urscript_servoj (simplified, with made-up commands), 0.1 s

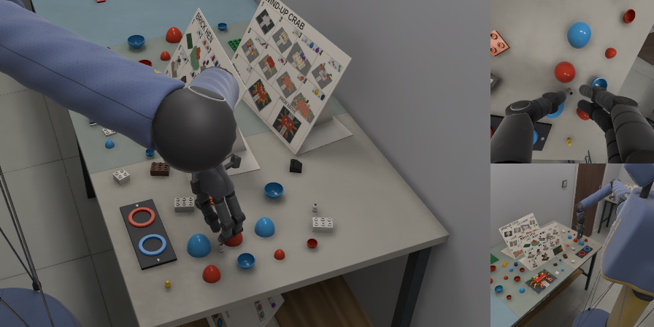R joints 95 85 -127 127 -73 -28 -132, 399 -596 865, -2 -23 -97, -11 -97 23, 21, tips 0 -22 177, 15 21 178, -15 21 178. Torso joints 820. Base. Camera -354 -1361 1999, 55 51 -66, 68 -73 1
servoj([1.6603, 1.4885, -2.2238, 2.2155, -1.2777, -0.4908, -2.3065])
rq_move(220)
set_thumb([0.000, -0.022, 0.177])
set_index([0.015, 0.021, 0.178])
set_middle([-0.015, 0.021, 0.178])
set_torso([0.820])
set_base([0.000, 0.000, 0.0000])

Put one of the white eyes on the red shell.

servoj([1.6556, 1.4877, -2.2250, 2.2106, -1.2704, -0.4929, -2.3117])
